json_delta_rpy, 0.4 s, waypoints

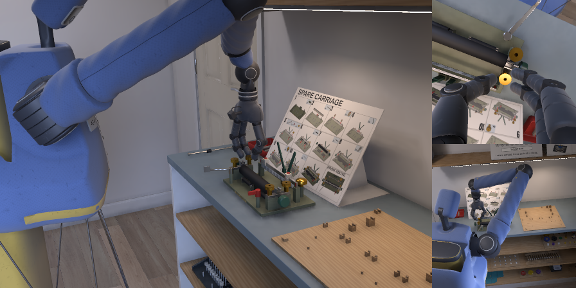R 635 -9 98, 0 1 -100, -50 86 1, 25, tips 0 -25 176, 15 23 178, -15 23 178. Base. Camera 323 -1454 597, 13 94 -30, 99 -15 -5

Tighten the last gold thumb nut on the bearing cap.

{"arm": {"position": {"x": 2.1, "y": 2.0, "z": 0.0}, "rotation": {"roll": -0.3, "pitch": -0.4, "yaw": 45.4}, "thumb": {"thumb_x": 0.0, "thumb_y": 0.6, "thumb_z": 0.3}, "index": {"index_x": 0.0, "index_y": 0.1, "index_z": -0.1}, "middle": {"middle_x": 0.0, "middle_y": 0.1, "middle_z": -0.1}}}
